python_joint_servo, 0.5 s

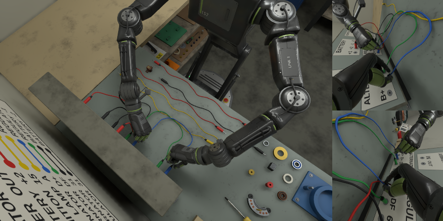R joints 82 8 -96 52 96 -29 -62, 675 47 79, 60 -2 -80, 3 100 0, 0, tips 17 38 124, 18 53 124, 7 45 65, -10 42 58, -21 41 53. L joints 78 43 -90 63 128 -41 -109, 660 231 82, 63 -4 -78, 5 100 -1, 2, tips 15 -34 124, 16 -60 125, 7 -43 74, -10 -41 65, -22 -40 59. Torso joints 456. Base. Camera 732 302 922, -26 -27 -93, -64 77 -5
right.servo_j([1.428, 0.142, -1.680, 0.914, 1.679, -0.512, -1.076])
right.gripper.move(0.000)
right.move_thumb(0.017, 0.038, 0.124)
right.move_index(0.018, 0.053, 0.124)
right.move_middle(0.007, 0.045, 0.065)
right.move_ring(-0.010, 0.042, 0.058)
right.move_little(-0.021, 0.041, 0.053)
left.servo_j([1.369, 0.751, -1.564, 1.093, 2.232, -0.711, -1.907])
left.gripper.move(0.002)
left.move_thumb(0.015, -0.034, 0.124)
left.move_index(0.016, -0.060, 0.125)
left.move_middle(0.007, -0.043, 0.074)
left.move_ring(-0.010, -0.041, 0.065)
left.move_little(-0.022, -0.040, 0.059)
torso.move(0.456)
base.move(0.000, 0.000, 0.000)

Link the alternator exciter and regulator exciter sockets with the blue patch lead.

right.servo_j([1.413, 0.122, -1.649, 0.839, 1.705, -0.512, -1.157])
right.move_thumb(0.016, 0.050, 0.120)
right.move_index(0.019, 0.045, 0.121)
right.move_middle(0.007, 0.044, 0.067)
right.move_ring(-0.010, 0.042, 0.060)
right.move_little(-0.021, 0.041, 0.054)
left.servo_j([1.359, 0.695, -1.535, 0.985, 2.248, -0.757, -1.953])
left.gripper.move(0.000)
left.move_thumb(0.016, -0.045, 0.121)
left.move_index(0.017, -0.048, 0.122)
left.move_middle(0.007, -0.043, 0.073)
left.move_little(-0.021, -0.040, 0.058)
